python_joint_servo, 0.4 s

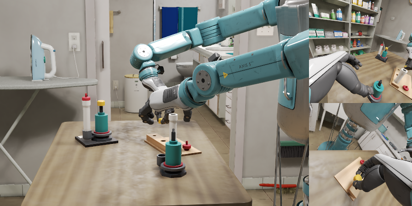R joints 79 33 -88 66 115 -81 -104, 489 -183 794, 0 0 -100, -64 77 -1, 17, tips 15 29 124, 22 61 125, 4 61 125. L joints 57 76 -74 120 71 -15 57, 458 198 890, -3 -74 -67, -100 4 -1, 70, tips 16 -3 124, 21 -88 126, 4 -88 126. Torso joints 263. Base. Camera 417 1245 1136, 7 -98 -20, -100 -7 0
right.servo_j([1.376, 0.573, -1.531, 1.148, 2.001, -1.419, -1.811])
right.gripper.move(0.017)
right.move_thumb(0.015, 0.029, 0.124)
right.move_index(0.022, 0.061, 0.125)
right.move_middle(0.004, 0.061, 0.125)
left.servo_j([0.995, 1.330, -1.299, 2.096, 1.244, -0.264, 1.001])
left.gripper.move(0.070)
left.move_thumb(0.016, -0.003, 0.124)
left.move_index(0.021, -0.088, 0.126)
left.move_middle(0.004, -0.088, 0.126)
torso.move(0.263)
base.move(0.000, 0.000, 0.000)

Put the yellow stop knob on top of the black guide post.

right.servo_j([1.409, 0.477, -1.508, 1.088, 2.009, -1.449, -1.759])
right.gripper.move(0.002)
right.move_thumb(0.017, 0.045, 0.120)
right.move_index(0.021, 0.052, 0.122)
right.move_middle(0.004, 0.056, 0.123)
left.servo_j([0.396, 1.221, -0.837, 2.166, 0.318, -0.308, 1.823])
left.gripper.move(0.060)
left.move_thumb(0.016, -0.009, 0.124)
left.move_index(0.021, -0.085, 0.126)
left.move_middle(0.004, -0.085, 0.125)
